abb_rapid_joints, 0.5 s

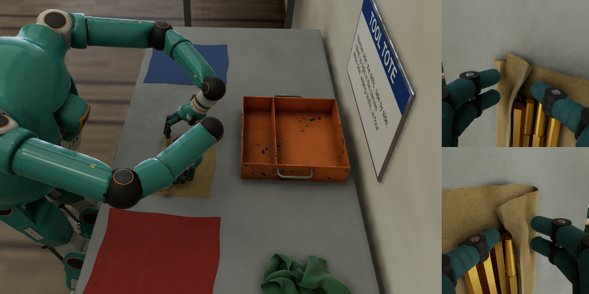R joints 90 38 -71 77 108 -103 -121, 424 -85 33, -55 -1 -83, -83 0 55, 30, tips 0 -24 146, 12 23 147, -12 23 147. L joints 90 40 -70 78 -72 102 58, 425 95 33, -55 0 -84, 84 -1 -55, 30, tips 0 24 145, 12 -23 147, -12 -23 147. Torso joints 440. Base. Camera 617 -925 1022, -3 70 -71, 100 4 0
T_ROB_R: MoveAbsJ [90.0,37.6,-70.5,76.6,107.8,-103.2,-120.7], vmax, fine, tool0;
T_ROB_R: g_MoveTo 30.2;
T_ROB_R: Set_thumb [0.0,-24.4,145.8];
T_ROB_R: Set_index [11.5,23.1,146.5];
T_ROB_R: Set_middle [-11.5,22.7,146.7];
T_ROB_L: MoveAbsJ [89.5,39.6,-70.4,78.0,-72.0,102.5,58.4], vmax, fine, tool0;
T_ROB_L: g_MoveTo 29.7;
T_ROB_L: Set_thumb [0.0,24.2,145.2];
T_ROB_L: Set_index [11.5,-22.7,146.6];
T_ROB_L: Set_middle [-11.5,-22.6,146.6];
Set_torso [440.1];
Set_base [0.0,0.0,0.0];

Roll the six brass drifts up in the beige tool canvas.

T_ROB_R: MoveAbsJ [89.7,37.7,-70.6,77.2,107.6,-102.8,-120.4], vmax, fine, tool0;
T_ROB_R: g_MoveTo 30.6;
T_ROB_R: Set_thumb [0.0,-25.0,145.9];
T_ROB_R: Set_index [11.5,23.2,146.5];
T_ROB_R: Set_middle [-11.5,22.8,146.7];
T_ROB_L: MoveAbsJ [89.3,39.7,-70.5,78.7,-72.2,102.1,58.7], vmax, fine, tool0;
T_ROB_L: Set_thumb [0.0,23.8,145.5];
T_ROB_L: Set_index [11.5,-22.5,146.5];
T_ROB_L: Set_middle [-11.5,-22.7,146.5];
